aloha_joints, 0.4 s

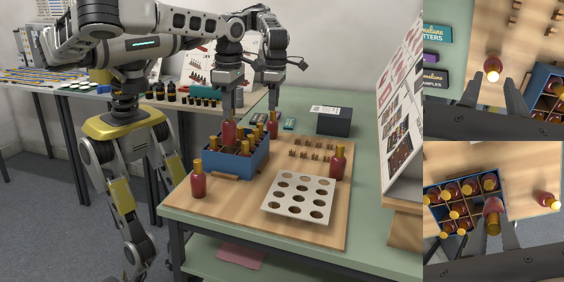R joints 111 4 -105 87 -68 79 -125, 410 49 188, 0 0 -100, 38 -93 0, 21. L joints 120 75 -125 121 -86 81 -114, 356 322 129, 0 0 -100, 38 -93 0, 35. Torso joints 392. Base. Camera 960 -537 478, -66 62 -42, 69 72 -3
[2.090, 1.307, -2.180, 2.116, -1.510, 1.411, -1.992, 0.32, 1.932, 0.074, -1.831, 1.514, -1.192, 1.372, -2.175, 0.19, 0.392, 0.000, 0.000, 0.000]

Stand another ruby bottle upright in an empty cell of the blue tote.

[1.955, 1.306, -2.143, 2.104, -1.583, 1.348, -1.986, 0.32, 1.871, 0.068, -1.877, 1.530, -1.249, 1.310, -2.157, 0.00, 0.392, 0.000, 0.000, 0.000]
